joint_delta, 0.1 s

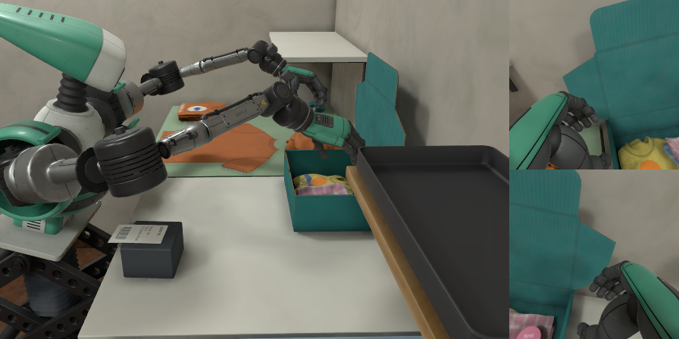R joints 125 31 -97 84 69 -52 81, 704 -22 1029, 25 43 -87, 97 -16 20, 47, tips 15 16 124, 21 78 125, 4 78 125, -12 80 122, -28 81 110. L joints 121 71 -88 92 83 -54 47, 663 344 1038, 30 -36 -88, -94 -28 -21, 48, tips 15 -16 124, 21 -78 125, 4 -78 125, -13 -78 122, -28 -81 109. Torso joints 143. Base. Camera 566 -1029 1418, -5 92 -40, 100 5 0

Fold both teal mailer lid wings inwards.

R496504504497465488588501t500500500i500500500m500500500r500500500l500500500 L491502504483477519577501t500500500i500500500m500500500r500500500l500500500 B500500500
